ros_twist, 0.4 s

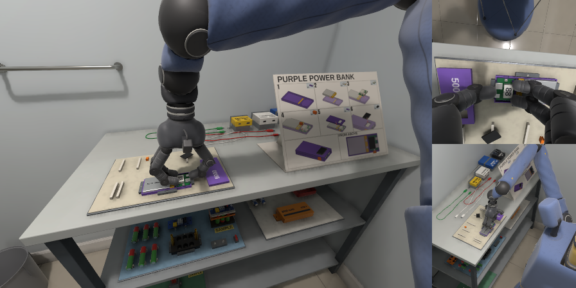R 502 -23 19, 1 6 -100, -2 100 6, 27, tips 0 -25 159, 15 24 160, -15 24 160. Base. Head -14 28. Camera 142 -25 313, 86 -21 -47, -24 -97 0

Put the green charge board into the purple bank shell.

twist: {linear: {x: 0.000, y: 0.000, z: 0.000}, angular: {x: 0.00, y: 0.00, z: 0.00}}
gripper: {position: 0.031}
thumb: {thumb_x: 0.000, thumb_y: -0.016, thumb_z: 0.005}
index: {index_x: 0.000, index_y: 0.013, index_z: 0.004}
middle: {middle_x: 0.000, middle_y: 0.010, middle_z: 0.003}
cmd_vel: {linear: {x: 0.000, y: 0.000}, angular: {z: 0.000}}
head: {pan: 0.00, tilt: 0.00}
